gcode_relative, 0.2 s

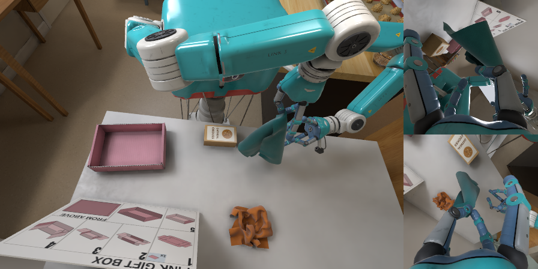R 369 84 1097, 0 0 -100, 17 99 0, 0, tips 0 -5 124, 75 0 121, 0 7 124, -75 0 122. L 353 187 919, 8 -99 -11, 100 8 1, 23, tips 0 19 122, 95 0 109, 0 -17 122, -94 0 110. Base. Camera 619 -178 1488, -46 10 -88, 13 99 5

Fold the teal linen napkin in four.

T2 G91 G1 X-5.1 Y-6.2 Z-1.6 A-1.7 B-0.1 C3.7 S28.4
T2 M100 (ring) -0.2 0.0 0.8
